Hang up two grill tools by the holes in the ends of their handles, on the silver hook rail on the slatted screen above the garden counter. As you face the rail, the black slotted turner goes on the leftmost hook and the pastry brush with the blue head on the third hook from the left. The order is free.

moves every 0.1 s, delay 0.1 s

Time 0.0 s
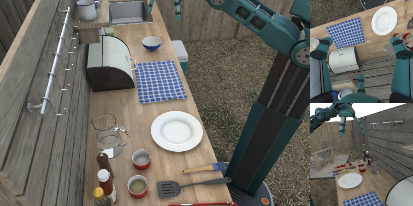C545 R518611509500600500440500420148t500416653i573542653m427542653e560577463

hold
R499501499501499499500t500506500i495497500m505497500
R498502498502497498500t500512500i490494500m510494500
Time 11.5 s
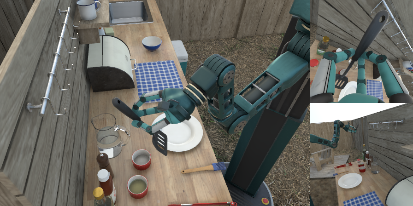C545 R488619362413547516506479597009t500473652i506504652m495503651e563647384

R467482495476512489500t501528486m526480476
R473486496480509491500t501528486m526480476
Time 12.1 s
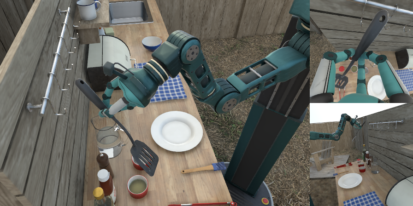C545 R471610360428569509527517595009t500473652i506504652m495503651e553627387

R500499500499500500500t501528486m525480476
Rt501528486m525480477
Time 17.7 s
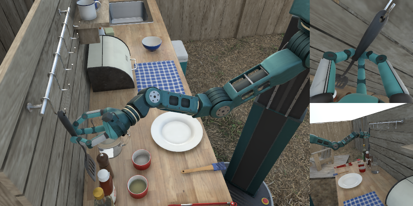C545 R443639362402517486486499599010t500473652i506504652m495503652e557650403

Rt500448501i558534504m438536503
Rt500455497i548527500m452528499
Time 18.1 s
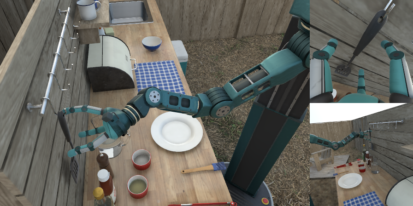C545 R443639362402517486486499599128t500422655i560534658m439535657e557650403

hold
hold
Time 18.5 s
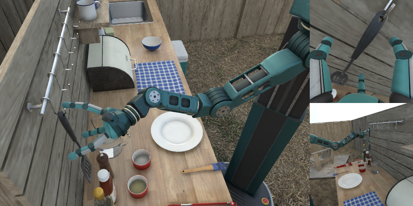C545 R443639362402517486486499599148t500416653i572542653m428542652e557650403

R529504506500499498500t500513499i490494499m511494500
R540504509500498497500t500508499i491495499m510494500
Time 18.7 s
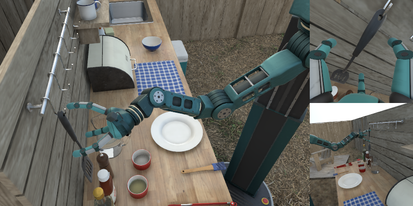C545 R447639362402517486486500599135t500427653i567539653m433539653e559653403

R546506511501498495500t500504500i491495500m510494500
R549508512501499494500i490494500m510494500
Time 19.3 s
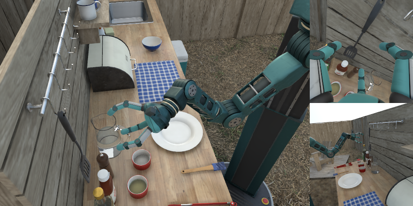C545 R476645368407531483482500598100t500437653i549528652m451528653e573670407

R545518513502499487500t500508500i490494499m510494498
R544520513503499487500t500508500i490494494m510494493
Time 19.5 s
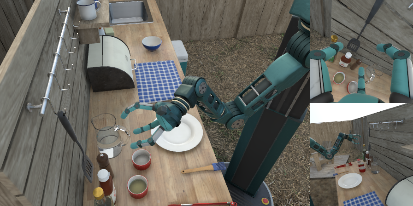C545 R486648371410539483481501598088t500442653i543525652m457525653e577674409

R543522513503500486500t500508500i490494490m510494489
R542524513503500486500t500510500i489494486m511494487
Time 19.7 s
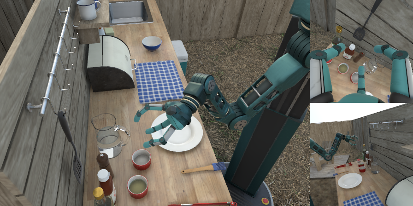C545 R495653373413547483481501598074t500447653i536521649m465520648e581677410

R540527513503500485500t500512494i490494489m510494490
R538530513503500485500t500512490i495497494m503498495
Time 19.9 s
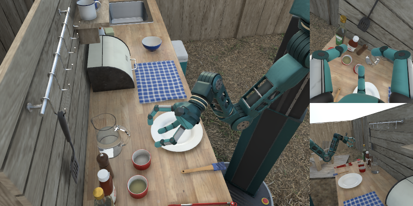C545 R504658376418556484481501598059t500453653i529517640m471517640e584679411

R537531513503500485500t500511486i497499498m502499498
R536532513503500485500t500511489i498499499m502499499
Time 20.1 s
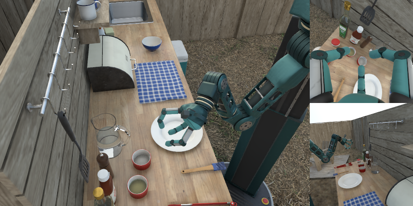C545 R512664378425564485481501598048t500462645i526515637m474515637e588681412

R534533513504500484500t500509496i497499499m503498499
R532535513504500484500t500504502i490494495m510494495
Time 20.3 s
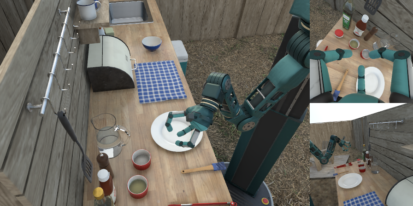C545 R520671381432572486481502598042t500469638i525514636m475514637e592684414

R531536512504500484500t500496502i499500500m501500500
R530538511504501484500t500499497
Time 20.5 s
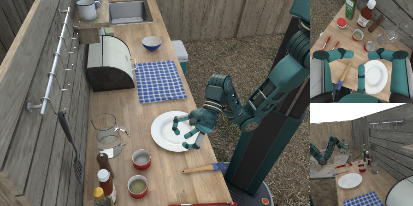C545 R527679383440579488481501598034t500471640i520512634m480512634e596685415

R528539511504501484500t500501496
R526541511503501484500t500503497
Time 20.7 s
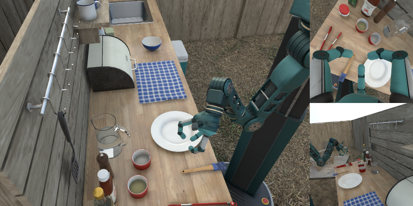C545 R533687385450586490482501598038t500469638i522513636m478513636e600687416

R523542510503500484500t500502499
R521544509504500484500t500502500
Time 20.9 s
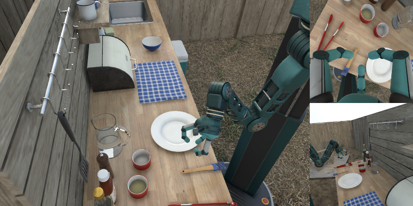C545 R539696388460591492483501599039t500471636i523513636m477513636e605689417

R518545508504501484500
R516547507503501484500
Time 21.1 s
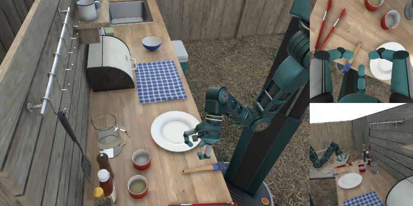C545 R544705389471595495483500599038t500472636i523514636m477514636e609690418

R514547506503501486500
R512547505503501487500
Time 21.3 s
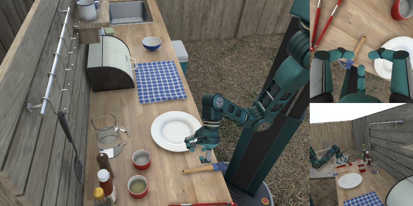C545 R547715391482598496484501599038t500473636i523514636m477514636e611690419

R510547505502501488500
R508544504502501490500
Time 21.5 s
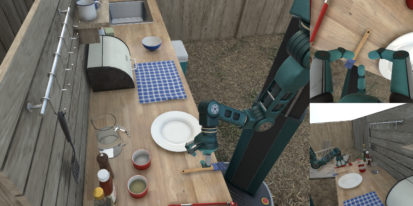C545 R550725392491600498485500599038t500473636i523514636m477514636e613691419

R505534503502500493500
R503523501501500496500
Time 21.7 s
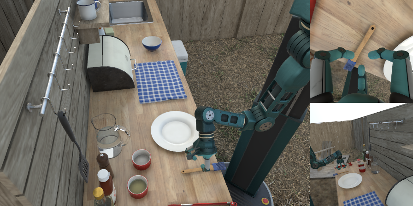C545 R552734393498600500485500599038t500473636i523514636m477514636e614691419

R501511500
hold
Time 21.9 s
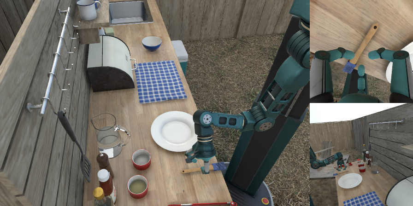C545 R552738393500600500485500599038t500473636i523514636m477514636e614691419

hold
hold
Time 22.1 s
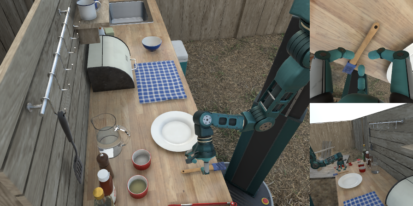C545 R552738393500600500485500599038t500473636i523514636m477514636e614691419

hold
hold
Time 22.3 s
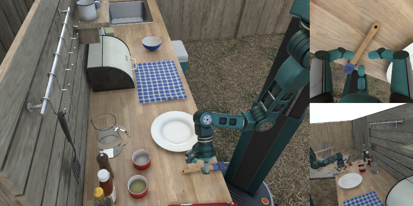C545 R552738393500600500485500599038t500473636i523514636m477514636e614691419

hold
hold
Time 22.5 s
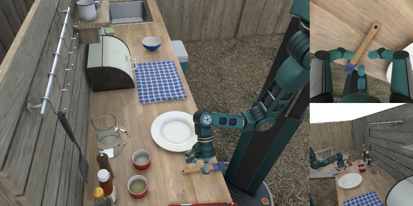C545 R552738393500600500485500599038t500473636i523514636m477514636e614691419

hold
hold
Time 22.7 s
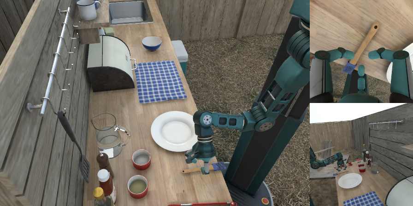C545 R552738393500600500485500599038t500473636i523514636m477514636e614691419

R500504501
R500510502
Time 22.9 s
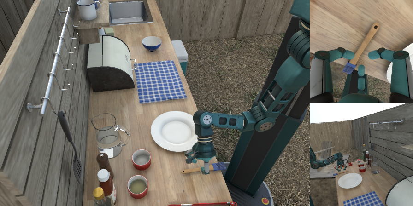C545 R552738393500600500485500599038t500473636i523514636m477514636e614691419

R501517503
R501521503500499500500
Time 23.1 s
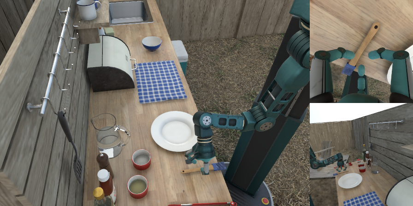C545 R552741393500600500485500599038t500473636i523514636m477514636e614691420

R501520502
R500517501
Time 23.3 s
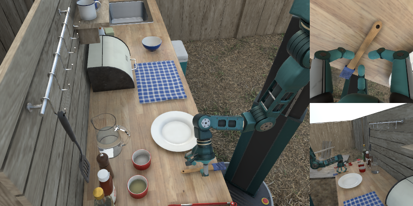C545 R552745394500600500484500599038t500473636i524514636m477514636e615691420

R500512500
R500508500
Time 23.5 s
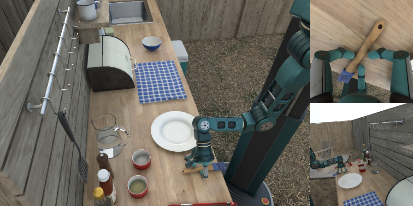C545 R553748394500600500484500599038t500473636i523514636m477514636e615691420

R500505500
R500502500
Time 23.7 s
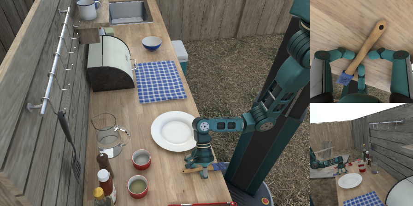C545 R552750394500600500484500599037t500473636i523514636m477514636e615691420

hold
hold
